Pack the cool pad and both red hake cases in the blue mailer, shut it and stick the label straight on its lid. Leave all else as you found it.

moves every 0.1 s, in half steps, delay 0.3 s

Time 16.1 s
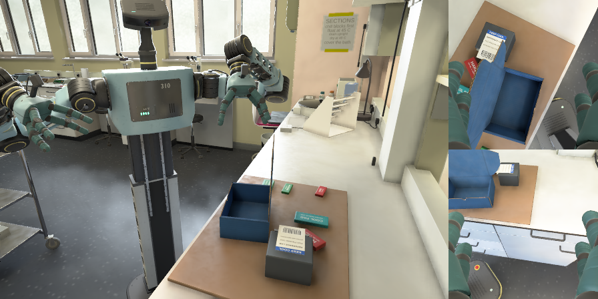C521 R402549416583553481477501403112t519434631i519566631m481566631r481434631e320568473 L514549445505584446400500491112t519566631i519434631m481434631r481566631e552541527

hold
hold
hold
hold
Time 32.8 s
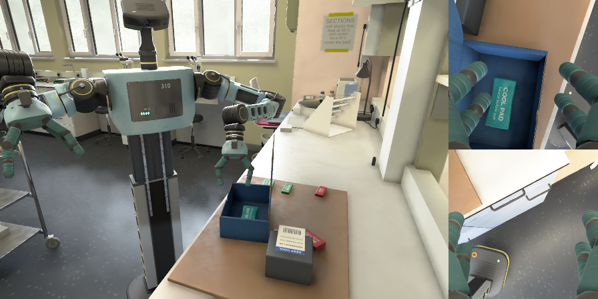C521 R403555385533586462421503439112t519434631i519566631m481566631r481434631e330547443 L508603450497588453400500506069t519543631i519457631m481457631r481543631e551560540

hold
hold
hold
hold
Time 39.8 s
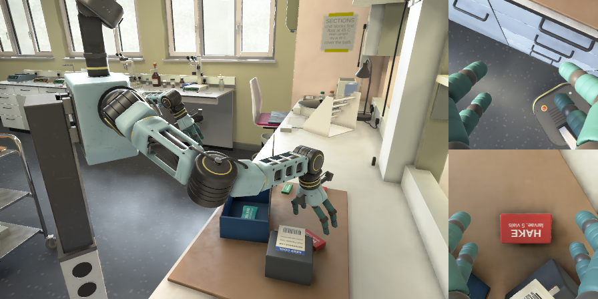C521 R569626433524596516554501416102t519441631i519559631m481560631r481441631e493564381 L470603548547588501503500400069t519543631i519457631m481457631r481543631e376560584

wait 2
R498508501t500501500i500497501m500497501r500503501
R501522502499502498500t500506501i500489502m500489502r500510502
R505542503t500502500i500496501m500496501r500503501
R507558505t500507501i500489501m500488501r500511501
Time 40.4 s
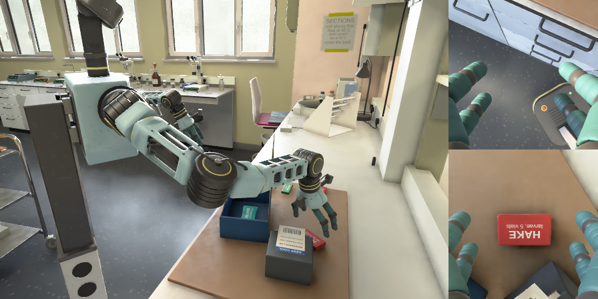C521 R569627432524596516554500416102t519441631i519559631m481560631r481441631e493565381 L469603548547588501503500400069t519543631i519457631m481457631r481543631e376560584

R505562506t500501500i500499500m500499500r500500499
R504556505t500506501i500491501m500491501r500509501
R501538502t500498499i500506499m500506499r500494499
R498524501
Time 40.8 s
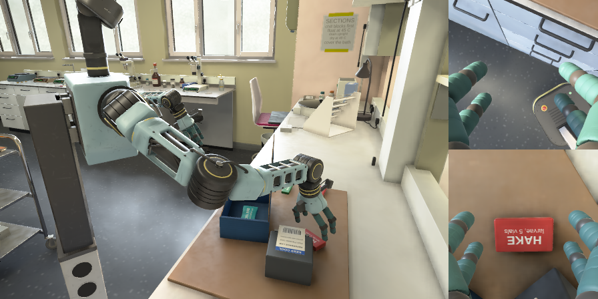C521 R570633433524596515553500415091t519445632i519552632m481553632r481447633e493568384 L469603548547588501503500400069t519543631i519457631m481457631r481543631e376560584

R497512500t500496499i500508498m500508498r500493498
Rm500504499
hold
Rt500505500i500495500m500495500r500505500
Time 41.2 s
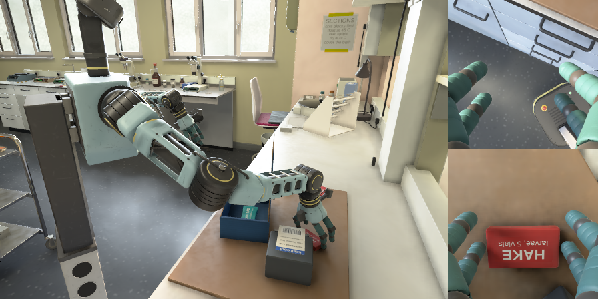C521 R571640433525596515553500415089t519446632i519552632m481552632r481448632e493571387 L470603548547588501503500400069t519543631i519457631m481457631r481543631e376560584

Rt500502500i500498500m500498500r500502500
Rt500506500i500490501m500490501r500510501
Ri500495500m500496500r500505500
Rt500504500m500496500
Rt500504499i500497499m500497499r500503499
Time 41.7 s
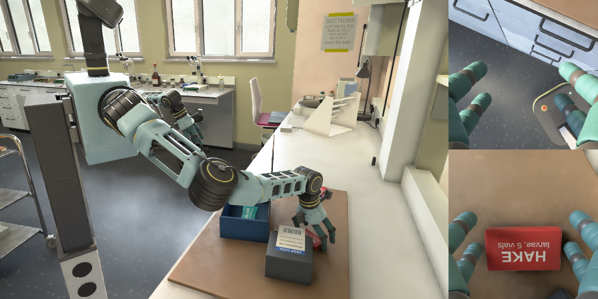C521 R571641433525596515553500415090t519447631i519553631m481553631r481447631e493571387 L469603548547588501503500400069t519543631i519457631m481457631r481543631e376560584

Rt500504500i500496500r500504500
Rt500501500i500499500m500499500r500502500
Rt500505501i500491501m500491501r500510501
Rt500510500i500483500m500482500r500519500
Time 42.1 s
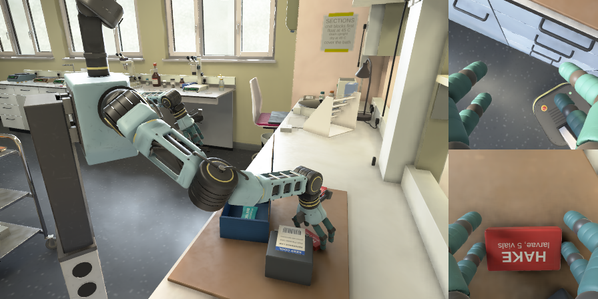C521 R571641433525596515553500415078t519452631i519547631m481549631r481452631e493571387 L469603548547588501503500400069t519543631i519457631m481457631r481543631e376560584

Rt500513500i500479499m500477500r500523499
Rt500508499i500486498m500480499r500520499
Rt500494500i500511500m500496500r500502500
Ri500516500
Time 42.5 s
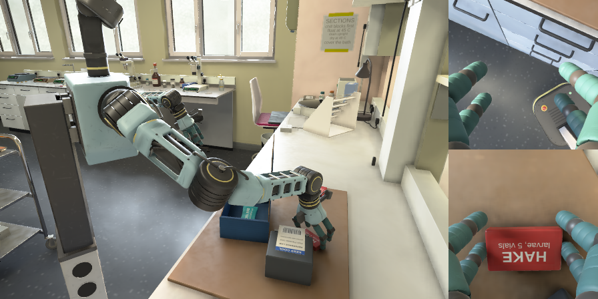C521 R571641433525596515553500415060t519460631i519536632m481548631r481454631e493571387 L469603548547588501503500400069t519543631i519457631m481457631r481543631e376560584

Rm500495499
Rm500494500r500504500
Rm500493500r500505500
R497494500m500493500r500506500
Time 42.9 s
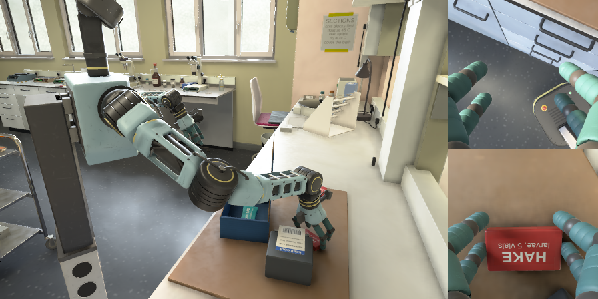C521 R571641433525596515553500415068t519457631i519541631m481548631r481452631e493571387 L469603548547588501503500400069t519543631i519457631m481457631r481543631e376560584

R497486500r500507500
R497468500m500492500r500508500
R497450500
R496430498m500491501r500509500
R496418498r500510500e500478482
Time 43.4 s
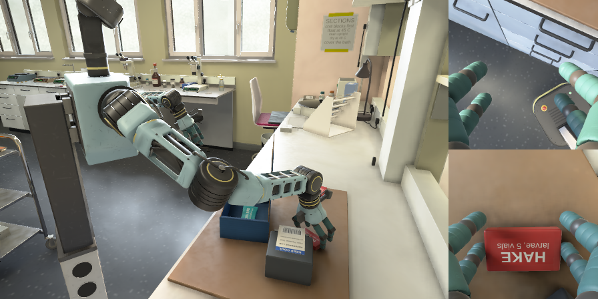C521 R571640433525596515553500415071t519456631i519544631m481547631r481452631e493570387 L469603548547588501503500400069t519543631i519457631m481457631r481543631e376560584

R495424497m500490501
R495442497r500511500
R496464498m500489500
Rm500488500r500512500
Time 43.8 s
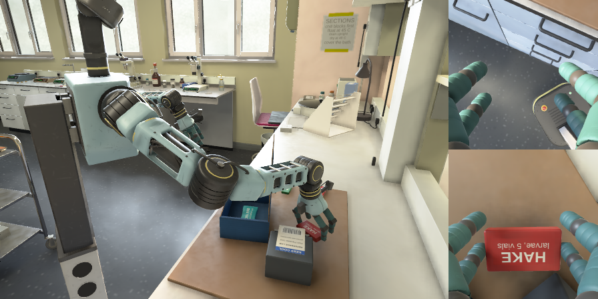C521 R571632433525596515553499415071t519456631i519544631m481547631r481453631e493567384 L469603548547588501503500400069t519543631i519457631m481457631r481543631e376560584

hold
Rm500487500
Rr500513500
Rm500486500
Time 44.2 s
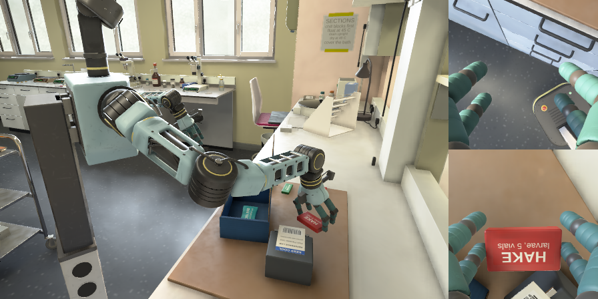C521 R571624433525596515553500415071t519456631i519544631m481547631r481453631e493565382 L469603548547588501503500400069t519543631i519457631m481457631r481543631e376560584

R496492501500502500500r500514500
R495482504m500485500r500515500
R492462509503502500500
R489438515503502500500m500484500r500516500
R485410520504502502500
R482388525504504502500m500483499
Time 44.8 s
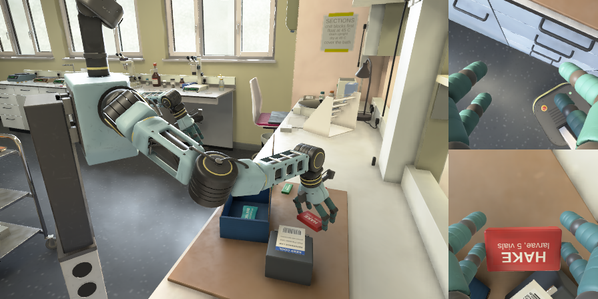C521 R571623433525596515553500415071t519456631i519544631m481547631r481453631e493565382 L469603548547588501503500400069t519543631i519457631m481457631r481543631e376560584

R477372529504504502500r500517500
R476364530505504503500m500482499
R476362533507504502500r500518500
R476362533507504502500m500482499r500519500
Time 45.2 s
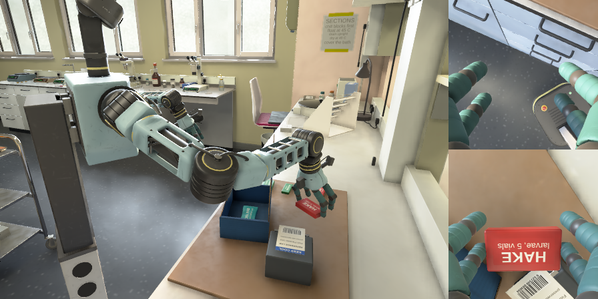C521 R569609437525595517551502414071t519456631i519544631m481547631r481453631e494560381 L469603548547588501503500400069t519543631i519457631m481457631r481543631e376560584

R476362533507506502500m500481499
R477362532r500520500
R471366531504506502500
R464374532m500480499r500521499
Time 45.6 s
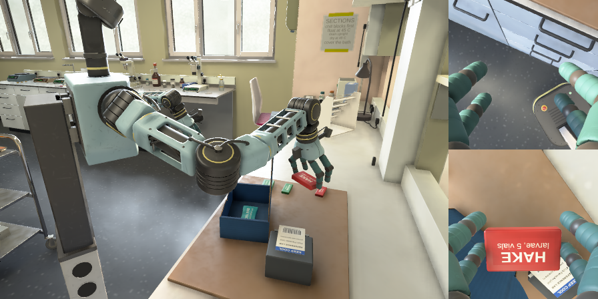C521 R566590441524595519550505413071t519456631i519544631m481546631r481453631e496557382 L469603548547588501503500400069t519543631i519457631m481457631r481543631e376560584

R448394528503506500500e517462517
R427418524502508496500r500522499e504458492
R402446519501510494500m500479499e489464468
R378472515498512491500e482476463
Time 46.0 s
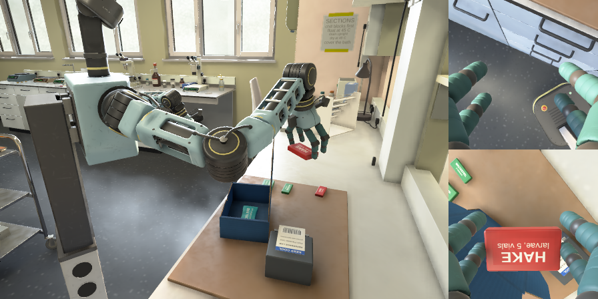C521 R562568446524595521547507412071t519456631i519544631m481546631r481453631e501552387 L470603548547588501503500400069t519543631i519457631m481457631r481543631e376560584

R364488514495512491500m500478499r500523499e477480457
R358498514495512491500e480480467
R355504513494512492500r500524498e486482473
R358508514494512492500m500477499e494482487
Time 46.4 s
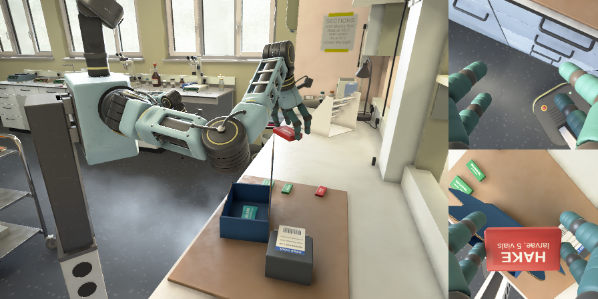C521 R548557450528594519542506410071t519456631i519544631m481546631r481453631e500546384 L469603548547588501503500400069t519543631i519457631m481457631r481543631e376560584

R371518513495514494500r500525498e502488499
R392534511496516495500m500476499e504490505
R424560511497518497500r500525498e503498503
R459588510498520501500r500526498e499510498
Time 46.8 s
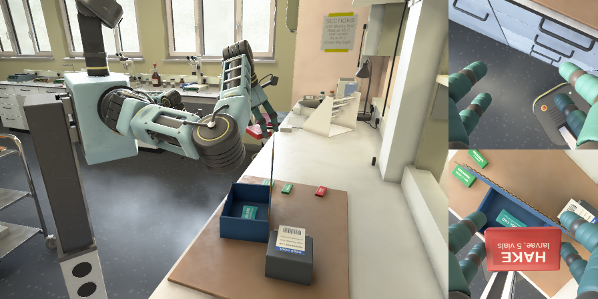C521 R526557453536592514536500407071t519456631i519544631m481547631r481453631e497543379 L469603548547588501503500400069t519543631i519457631m481457631r481543631e376559584

R489612512500522503500m500475498e497520500
R509626511501524504500m500474498
R517634512502526506500r500527497
R522636511504526505500
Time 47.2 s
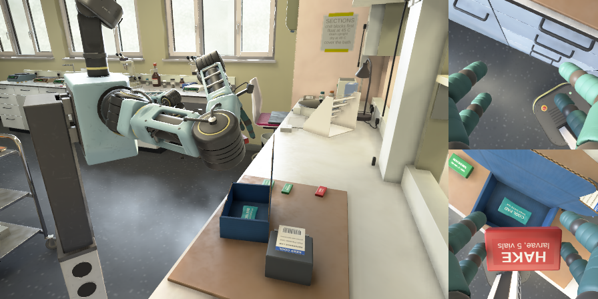C521 R513567455540591508525498403071t519456631i519544631m481547631r481454631e497543379 L469603548547588501503500400069t519543631i519457631m481457631r481543631e376560584

R523638509503526503500m500473498
R523638509503526503500r500528497
R522638508503524503500m500472498
R519636505503520503500m500472497
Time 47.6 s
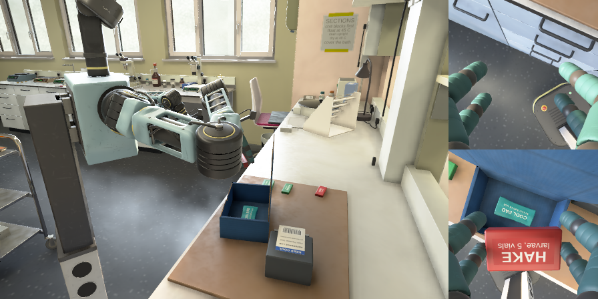C521 R515586457538592504513499401071t519456631i519544631m481547631r481454631e497548379 L469603548547588501503500400069t519543631i519457631m481457631r481543631e376559584

R514632499501516502500m500471497
R509626492r500529497
R505614488500506500500
R501602489m500470497r500529496
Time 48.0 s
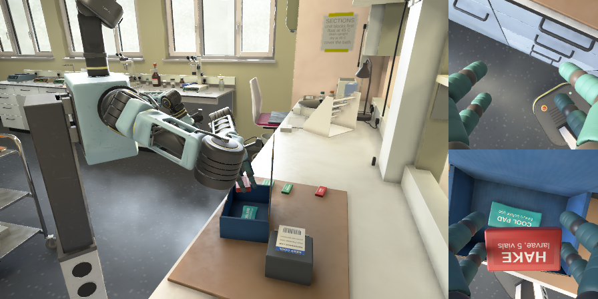C521 R519608458536593499499500400071t519456631i519544631m481547631r481454631e497556382 L469603548547588501503500400069t519543631i519457631m481457631r481543631e376559584

R500584490r500530496
R498564491
R498544494m500469496
R497526497r500531496
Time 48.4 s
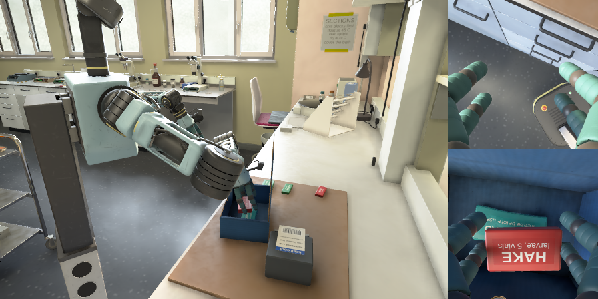C521 R521627457535593497494499400071t519456631i519544631m481547631r481454631e495562383 L469603548547588501503500400069t519543631i519457631m481457631r481543631e376559584

R497514500t500489499i500511500m500478500r500521500
R499506498t500489500m500480501r500519501
Ri500509500m500481502r500518502
R499500498t500497500m500483502r500517502
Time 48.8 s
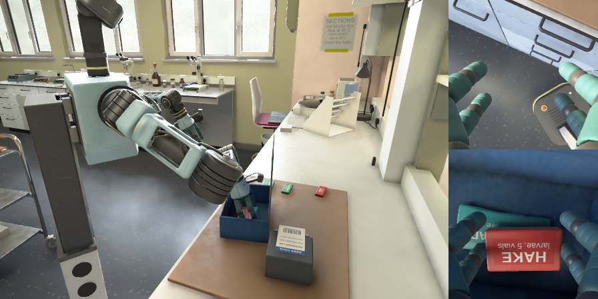C521 R521636456535593497494499400071t519456631i519544631m481547631r481454631e494565384 L469603548547588501503500400069t519543631i519457631m481457631r481543631e376559584

Rm500484501r500515501
Rm500486501r500514501
Rm500487501r500513501
Rm500489500r500511500
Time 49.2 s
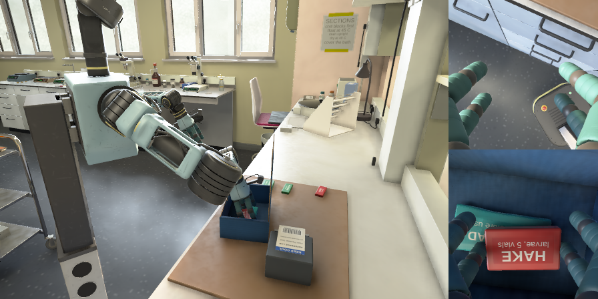C521 R521637456536593498494500400092t519445631i519554631m481547633r481453633e494565384 L469603548547588501503500400069t519543631i519457631m481457631r481543631e376559584

Rm500490500r500510500
Rm500492500r500508500
Rm500493500r500507500
Rm500494500r500506500
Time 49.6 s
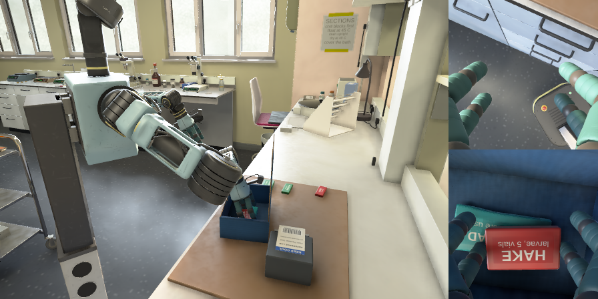C521 R521637456536593498494500400092t519446631i519554631m481547633r481453633e494565384 L469603548547588501503500400069t519543631i519457631m481457631r481543631e376559584

Rm500496500r500504500
Rm500497500r500503500
Rm500498500r500502500
R499500498m500499500r500501500
Rm500501499r500500499
Rm500502499r500499499
Rm500503499r500498499
Rm500504500r500497500
Rm500504500r500496500
Rr500496500 Lt500506500i500495500m500495500r500505500
R497494500 L497494500t500515500i500486500m500486500r500514500
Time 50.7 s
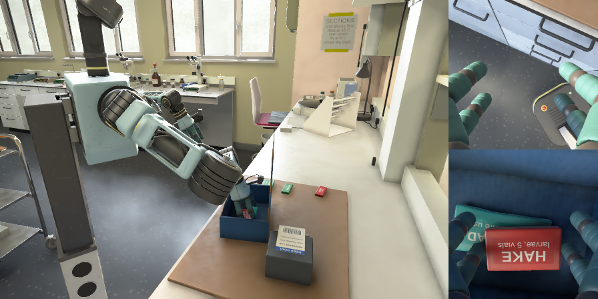C521 R521637456536593498494500400092t519446631i519554631m481550631r481450631e494565384 L469603548547588501503500400069t519543631i519457631m481457631r481543631e376559584

R497488500 L497490503r500514500
R497474500 L495478507500498500500i500490500m500490500
R497458500 L496468511
R493436501 L494452515500496500500
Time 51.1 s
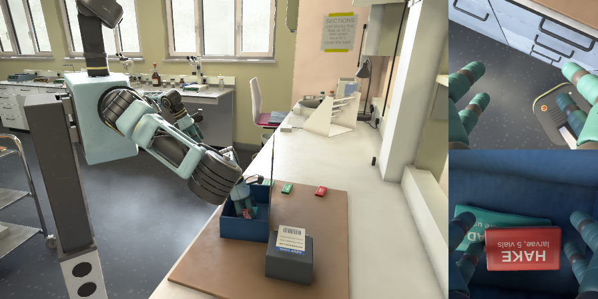C521 R521637456536593497494500400092t519446631i519554631m481553632r481447631e494565384 L469603548547588501503500400079t519548631i519453631m481453631r481547631e376559584

R487418506500498500500t500506500i500494500m500496500r500505500 L494442521500494500500
R481406518502492499500t500501500i500498500m500499500r500501500 L492428525500494500500
R476404533503486500500t500506501i500490501m500491501r500509501 L492420528500494500500
R469414554503476500500t500505500i500495500m500492500r500504500 L493414529500494500500
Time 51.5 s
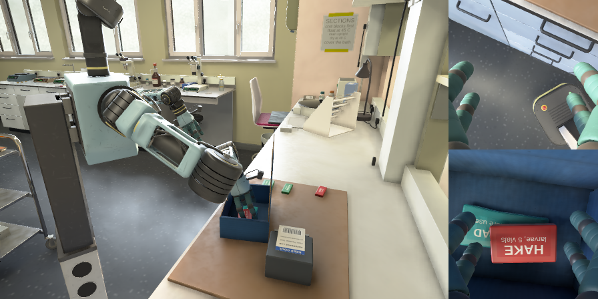C521 R521631456536593498494500400092t519446631i519554631m481553632r481446631e495563383 L469598550547588501504500400098t519557631i519443631m481443631r481557631e375558584

R468428568503468500500t500504500m500497500 L491414530500492500500
R469446570503462497500t500503499i500497499m500498499r500502499 L491412530501492502500
R473460564503458495500t500504499i500497499m500498499r500503499 L491414530501492502500
R477474545501456492500t500504500i500497500r500504500e512494518 L492418528500494500500
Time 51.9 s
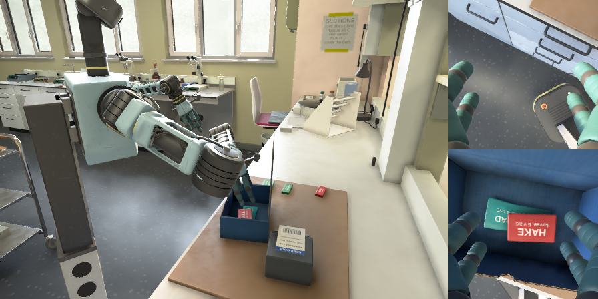C521 R517616461536593501501501400080t519451632i519547632m481547632r481452632e496560384 L468586554547588503507500400098t519557631i519443631m481443631r481557631e375553585

R485484528502456490500t500504500i500493500m500495500r500506500 L492424525500494500500
R489492515501460489500t500501500i500499500m500499500r500502500 L492436519
R491496508501466492500 L494446515502496499500
R495498504501476492500 L496462511
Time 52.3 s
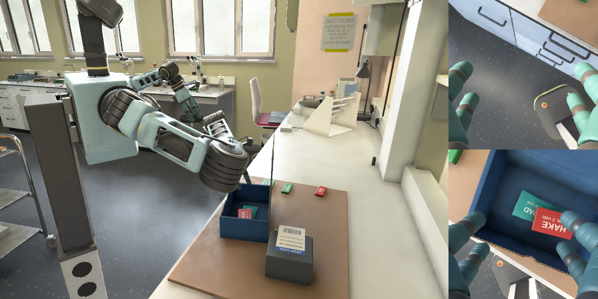C521 R513609471537592510523502403072t519456631i519544631m481544631r481455631e499560389 L467573560546588505511500401098t519557631i519443631m481443631r481557631e376549586

R496500501501484494500 L496474508
R497500500500490497500 L498486504500498500500
hold
hold
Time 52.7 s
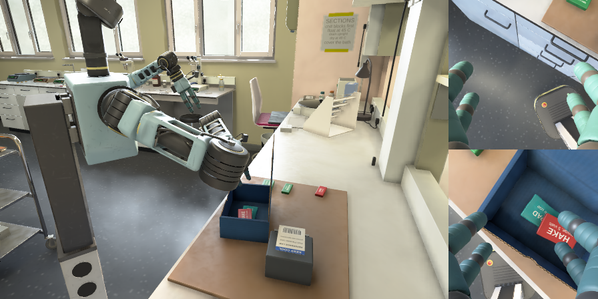C521 R512608474539590518543500410069t519457631i519542631m481543631r481457631e499559387 L466563563547588506513500401098t519557631i519443631m481443631r481557631e377546587

hold
hold
B500500498
B502502491
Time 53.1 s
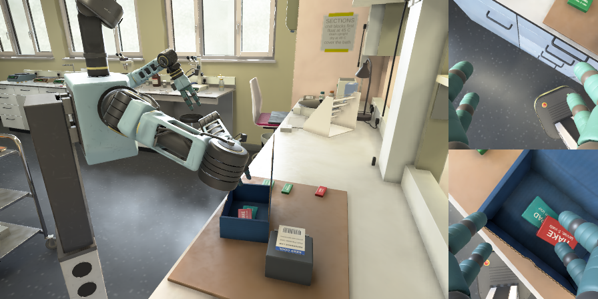C521 R512608474539590520546500411069t519457631i519542631m481543631r481457631e499558387 L466562563547588506514500401098t519557631i519443631m481443631r481557631e377546587

B504504481
B506506470
B508507460
B510509451
B512511443
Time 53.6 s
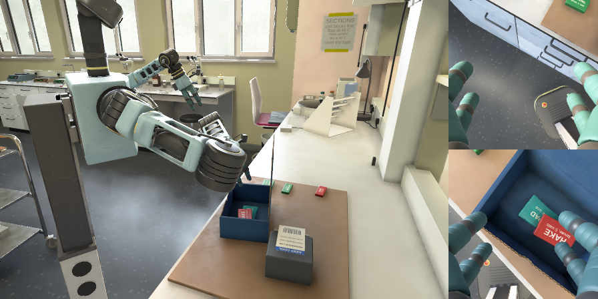C521 R512608472540590519543500410069t519457631i519542631m481543631r481457631e497558385 L469561562547588505511500401098t519557631i519443631m481443631r481557631e381546588

B513512436
B515513430
B516513425
B516514421
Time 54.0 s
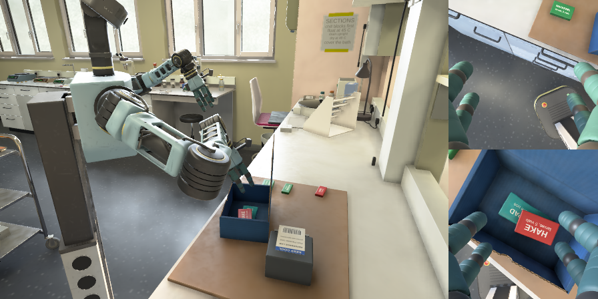C521 R515608459542590512528500404069t519457631i519542631m481543631r481457631e484558375 L487562555547588498495500400098t519557631i519443631m481443631r481557631e408546596

B517514419
B517515418
B517515419
B516514421
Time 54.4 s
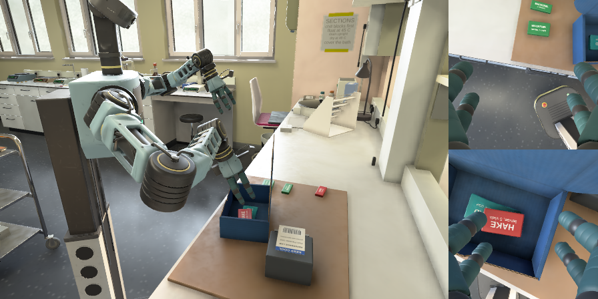C521 R515608443544590504509500400069t519457631i519542631m481543631r481457631e470558367 L507562543546588488476500403098t519557631i519443631m481443631r481557631e433546598

B516513424
B515513428
B514512434
B512511441
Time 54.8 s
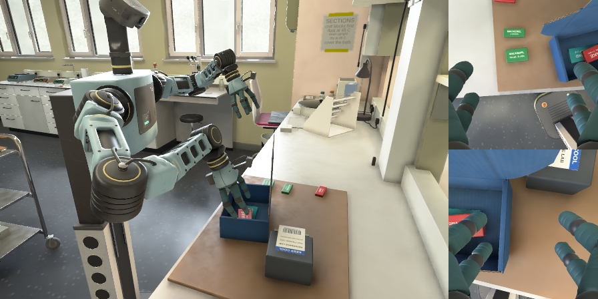C521 R510608421543590492482500402069t519457631i519542631m481543631r481457631e444558360 L529562520541588477451500413098t519557631i519443631m481443631r481557631e476546592

B510510449
B508508458
B507506468
B505504478
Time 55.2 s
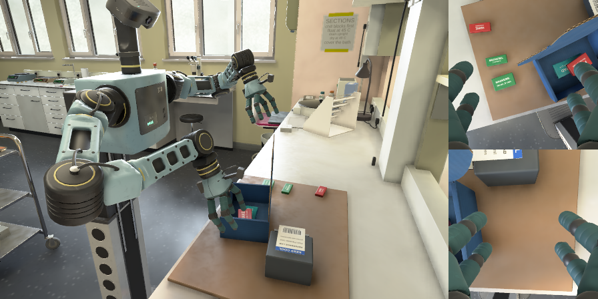C521 R504608409541590485465500406069t519457631i519542631m481543631r481457631e431558359 L539562503536588470437500423098t519557631i519443631m481443631r481557631e496546584

B502502488
hold
hold
hold
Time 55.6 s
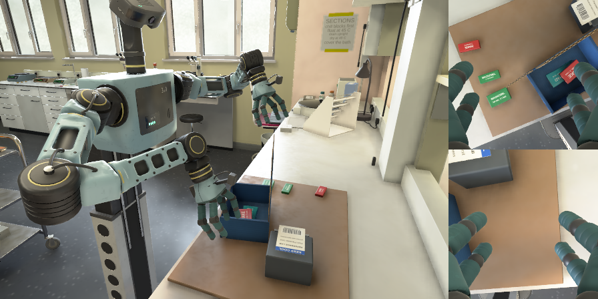C521 R500608402539590481456500410069t519457631i519542631m481543631r481457631e422558360 L544562492533588467429500429098t519557631i519443631m481443631r481557631e509546577

hold
hold
L505504506500498500500i500499500m500499500
L514508514
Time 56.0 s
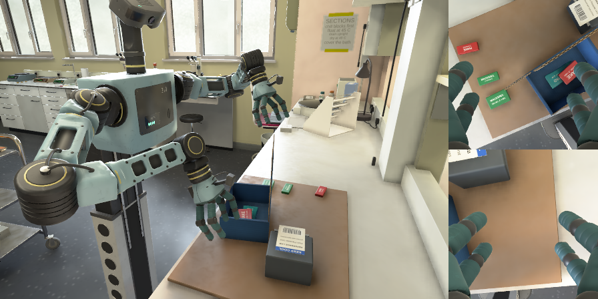C521 R499608401539590480455500410069t519457631i519542631m481543631r481457631e422558360 L544562491533588466429500430098t519557631i519443631m481443631r481557631e510546577

L529516528500494500500
L546524543500490500500
L566536557498486501500
L580544569500484500500
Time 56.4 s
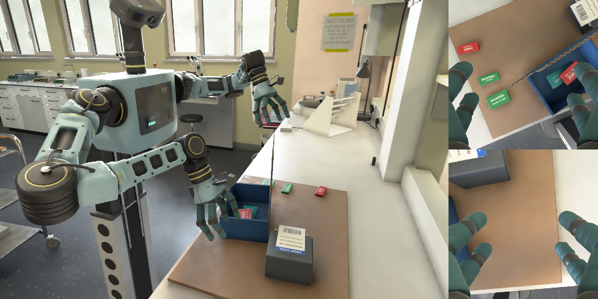C521 R499608401539590480456500410069t519457631i519542631m481543631r481457631e422558360 L545563492533588467429500429099t519557631i519442631m481442631r481557631e509546578

L587554571500482500500
L588562565500482500500
L586574551500484500500
L582584533502488499500
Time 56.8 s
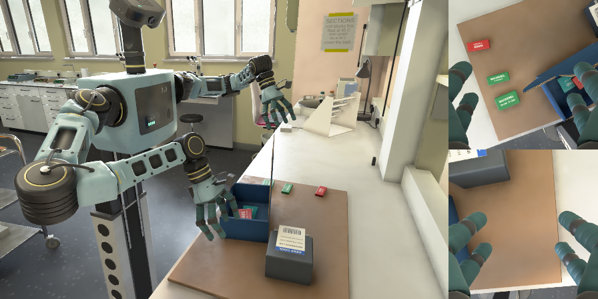C521 R499608401539590480456500410069t519457631i519542631m481543631r481457631e422558360 L554567499534588468434499425099t519557631i519442631m481442631r481557631e506546582

L578598519500490497500
L575606506
L572610500499494496500
L570612497499494496500
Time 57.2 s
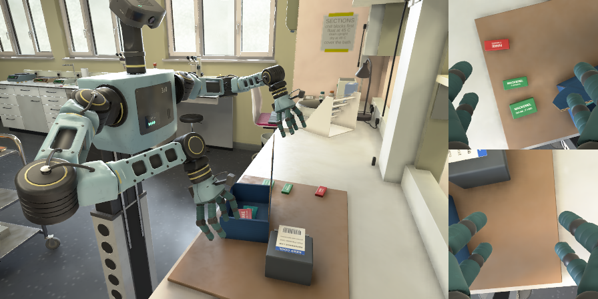C521 R499608401539590480455500410069t519457631i519542631m481543631r481457631e422558360 L571580509536589472441498419099t519557631i519442631m481442631r481557631e504549582

L569612495501494494500
L570614494501494494500
L570614494501494494500
L569612492499494496500
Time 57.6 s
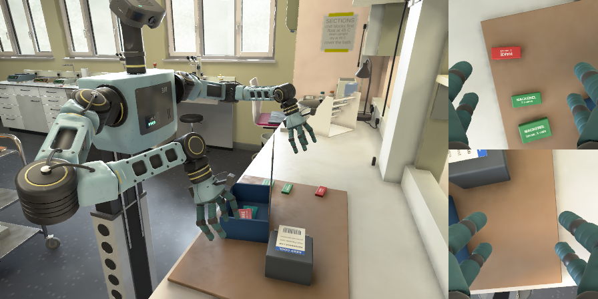C521 R499608401539590480456500410069t519457631i519542631m481543631r481457631e422558360 L581596509538588472443498418099t519557631i519442631m481442631r481557631e507554578

L562602493499494496500
L553588495499494496500
L539566497
L526544497
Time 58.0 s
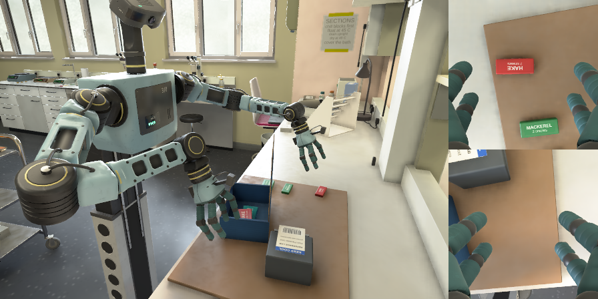C521 R499608401539590480455500410069t519457631i519542631m481543631r481457631e422558360 L593614508540588474446499416099t519557631i519442631m481442631r481557631e510562570

L513524497
hold
hold
hold
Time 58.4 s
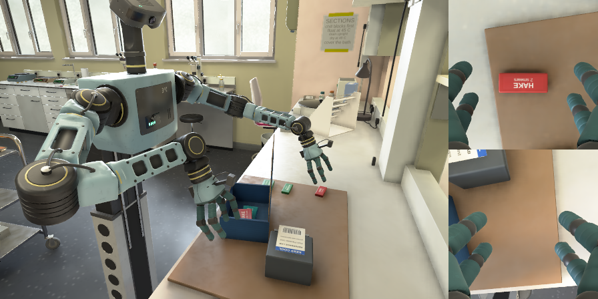C521 R499608401539590480455500410069t519457631i519542631m481543631r481457631e421558360 L601626508542587474448500414099t519557631i519442631m481442631r481557631e513566561

hold
hold
hold
L497496497
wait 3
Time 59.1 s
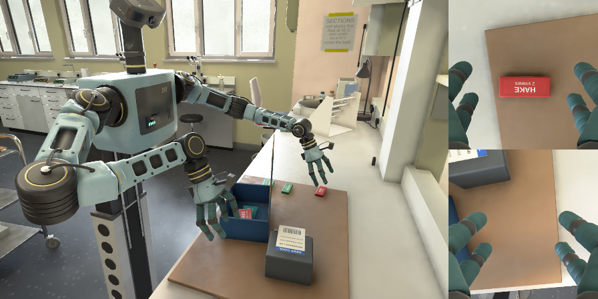C521 R499608401539590480455500410069t519457631i519542631m481543631r481457631e421558360 L602628507542587474448500414099t519557631i519442631m481442631r481557631e513567560

hold
L500508500t500497501i500503501m500504501r500496501
L503522497t500493501i500510502m500511502r500490502
L508542494t500497501i500503501m500504501r500496501
L510556490t500494501i500510501m500509501r500491501
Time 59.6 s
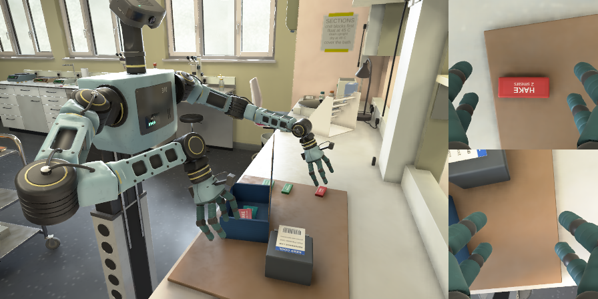C521 R499608401539590480455500410069t519457631i519542631m481543631r481457631e421558360 L602628507542587474448500414098t519557631i519442631m481443631r481557631e513567559

L508558491t500502500i500498499m500497499r500503499
L506552495t500502499
L503538497
L502526499i500497499r500503499
